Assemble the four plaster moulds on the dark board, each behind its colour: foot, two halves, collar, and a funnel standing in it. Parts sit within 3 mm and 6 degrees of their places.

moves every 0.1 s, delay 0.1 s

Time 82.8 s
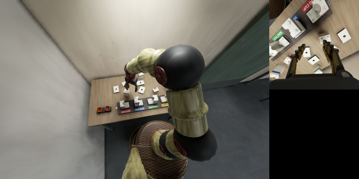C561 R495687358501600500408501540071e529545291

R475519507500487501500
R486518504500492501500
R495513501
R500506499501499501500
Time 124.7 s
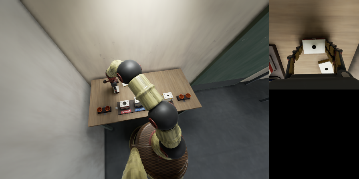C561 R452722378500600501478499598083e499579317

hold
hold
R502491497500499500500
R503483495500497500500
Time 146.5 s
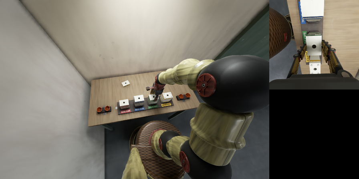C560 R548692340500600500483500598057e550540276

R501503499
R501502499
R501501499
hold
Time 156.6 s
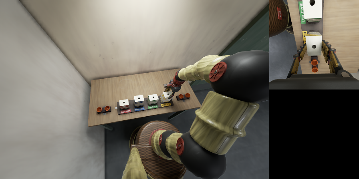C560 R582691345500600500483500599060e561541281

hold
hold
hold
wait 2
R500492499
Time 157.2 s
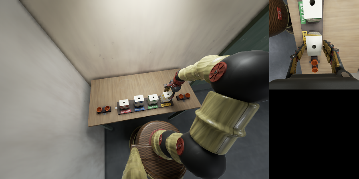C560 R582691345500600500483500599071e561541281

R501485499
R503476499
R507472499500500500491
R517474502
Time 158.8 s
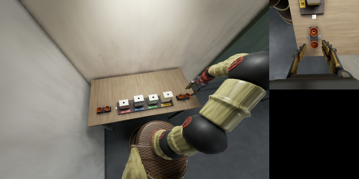C561 R637692353499600500483500599062e586551292

R513533501
R504525499
R500515499
R499505500
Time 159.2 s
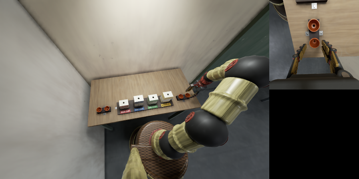C561 R642705353499600500483500599062e594560298

hold
hold
R499499499
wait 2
R498498499
hold
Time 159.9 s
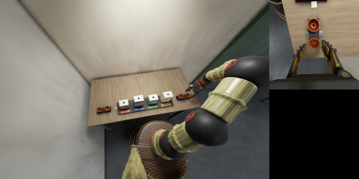C561 R642706354500600500483500599062e595561299

R498499499
hold
hold
hold
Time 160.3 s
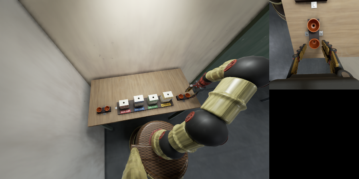C561 R642707354500600500483500599062e595561299

R499505499500501500500
R498512499500501499480
R498516499
R499512500
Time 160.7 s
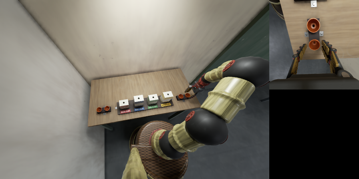C561 R642710354500600500484500599062e596562300

R499506499
hold
hold
hold
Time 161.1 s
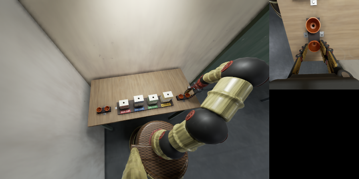C561 R642713354501600500484500599045e597564302

hold
hold
R499492499500500500495
R499484499
R497472499
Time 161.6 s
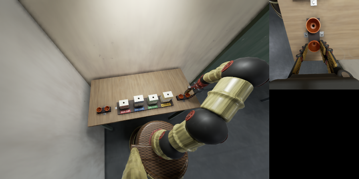C561 R642711354501600500484500599045e596563300

R493462498
R485457497
R475458495
R465463494
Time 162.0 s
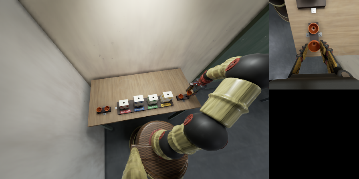C561 R637697353501600500484500599045e590555296

R458467494
R454472493
R453474492
R452476491
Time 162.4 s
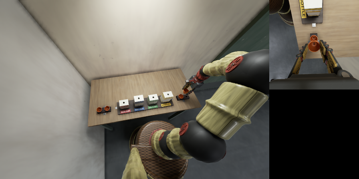C561 R621684351502600500484500599045e578545287

R451477492
R450479492
R450481492
R452485492
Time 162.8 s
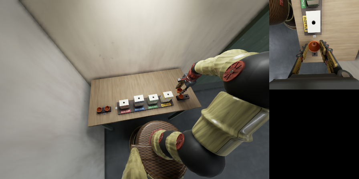C560 R598674348502600500484500599045e563538274

R456491493500499502500
R464500494
R474508495
R486511497
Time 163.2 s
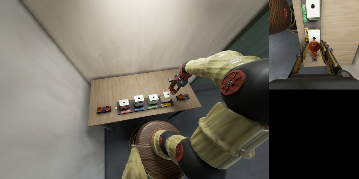C560 R584673346501600500483500599045e559536270

R494510498
R499506499
R500501499
hold
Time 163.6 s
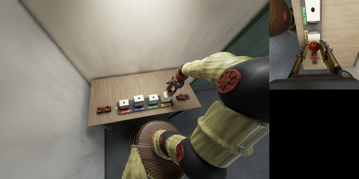C560 R581677345500600500483500599045e558537271

hold
hold
hold
R501499500
R502499499
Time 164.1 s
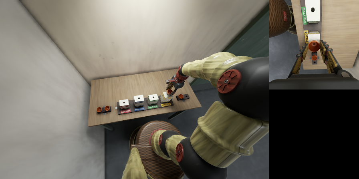C560 R581677345500600500483500599045e558537271

hold
hold
hold
R500500499
R500502499
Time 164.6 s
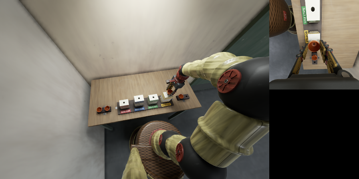C560 R582677345500600500483500599045e558537271

R500503499
R500504499
R500504499
R500504499
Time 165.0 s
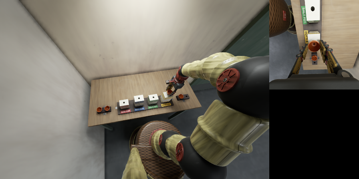C560 R582679345500600500483500599045e559538273

R500504499
R500504499
R500504499
R501503499
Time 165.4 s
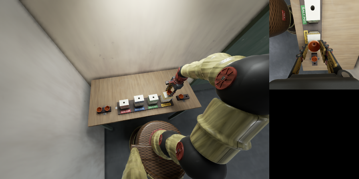C560 R582681345500600500483500599045e559538274

R501502498
hold
R500499499
hold
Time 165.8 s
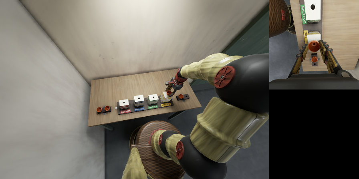C560 R582682345500600500483500599045e559539275

hold
R500499499500500500516
hold
hold
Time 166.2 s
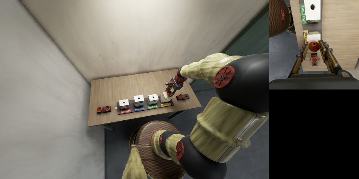C560 R582682345500600500483500599045e559539275

hold
hold
hold
hold
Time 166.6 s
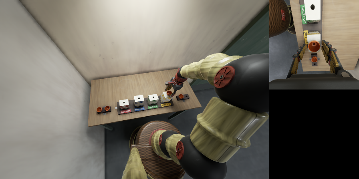C560 R582682345500600500483500599061e559539275

hold
R501491499
R503484499
R510479500
R518480501
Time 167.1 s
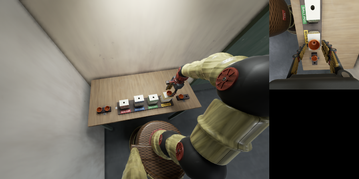C560 R583678345500600500483500599061e559538273

R530487503
R541497505
R549507507
R552514507
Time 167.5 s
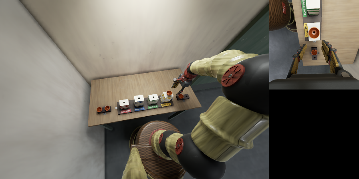C560 R596675348500600500483500599061e562537274

R551522506
R547529505
R539538503
R530543503
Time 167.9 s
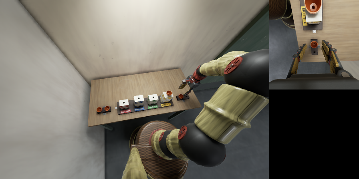C560 R616685350499600500483500599061e574543284

R519543502
R510539500
R503528499
R499517499
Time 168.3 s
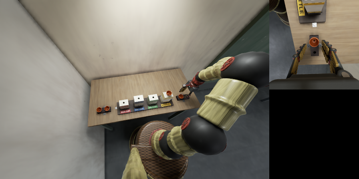C561 R624704350499600499483501599061e585554295

R498506499
hold
hold
hold
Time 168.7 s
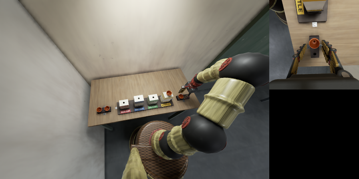C561 R624706351500600500483500599061e585555297

R499499500
hold
hold
R498498499
hold
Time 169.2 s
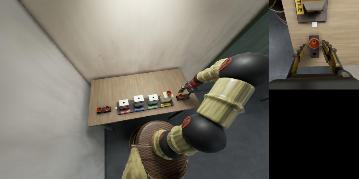C561 R624706351500600500483500599061e585555297

hold
hold
R499506500500501499500
R499514500500501499480
